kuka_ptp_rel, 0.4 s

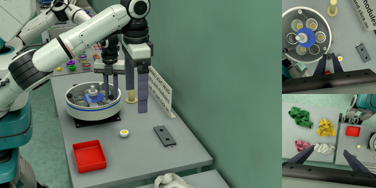R joints 145 44 -126 58 -61 115 -172, 462 -423 403, 0 0 -100, 0 100 0, 128. L joints 120 15 -119 87 -58 74 128, 477 60 150, 0 0 -100, 93 -37 0, 24. Torso joints 365. Camera 246 -1251 866, 24 85 -47, 96 -27 0

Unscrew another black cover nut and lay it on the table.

R: PTP_REL {A1 0.01, A2 0.04, A3 0.00, A4 0.08, A5 0.00, A6 -0.03, A7 0.04}
L: PTP_REL {A1 -5.54, A2 -3.69, A3 5.24, A4 -0.31, A5 -5.48, A6 0.57, A7 -38.31}
L: GRIP(14.7)
